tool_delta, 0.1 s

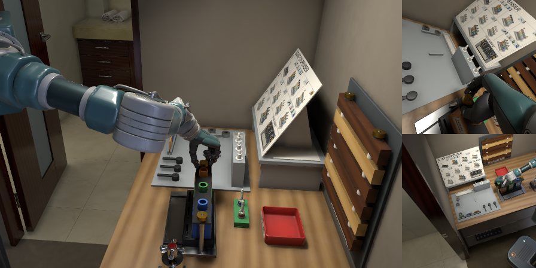R 21 612 956, 0 100 -1, 84 1 55, 27, tips 15 26 124, 24 68 125, 6 68 125, -9 40 66, -21 39 59. Base. Camera 750, 1 47 88, 100 -2 0

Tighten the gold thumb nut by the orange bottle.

R499502498499500474494t500504500i500498500m500498500r500500500l500500500 B500500500
